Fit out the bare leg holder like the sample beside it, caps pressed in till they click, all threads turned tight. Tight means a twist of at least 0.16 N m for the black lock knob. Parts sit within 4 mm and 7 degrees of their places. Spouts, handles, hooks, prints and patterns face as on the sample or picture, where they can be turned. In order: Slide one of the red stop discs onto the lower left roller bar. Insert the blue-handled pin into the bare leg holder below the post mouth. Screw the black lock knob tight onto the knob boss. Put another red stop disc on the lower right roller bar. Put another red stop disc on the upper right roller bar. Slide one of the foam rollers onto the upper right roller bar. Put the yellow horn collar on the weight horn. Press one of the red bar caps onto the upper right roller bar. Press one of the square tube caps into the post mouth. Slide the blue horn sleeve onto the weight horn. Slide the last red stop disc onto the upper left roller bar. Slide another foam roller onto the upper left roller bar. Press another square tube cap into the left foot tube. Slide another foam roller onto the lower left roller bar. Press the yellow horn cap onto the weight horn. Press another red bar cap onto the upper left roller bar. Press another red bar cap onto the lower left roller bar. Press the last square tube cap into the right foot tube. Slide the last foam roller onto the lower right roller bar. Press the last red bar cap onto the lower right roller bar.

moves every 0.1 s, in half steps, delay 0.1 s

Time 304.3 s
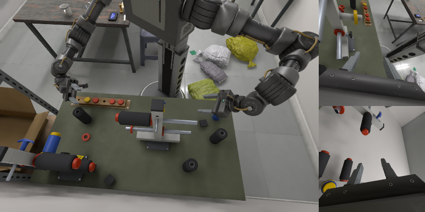C563 R409642337569461438528436571052e386644442 L552653335435567536542492591069e632595361

L549560518502506512500
L529534509501506507500
L520526508500504504500
L520526508500504504500
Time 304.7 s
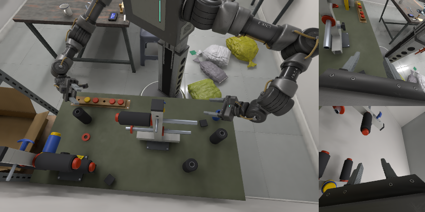C563 R410642337569461438528436571052e386643442 L562665338431560540547494588069e633593363

L522526509502502505500
L524526505502502505500e492474482
L524526505502504505500e485456468
L525528508501504507500e478446459
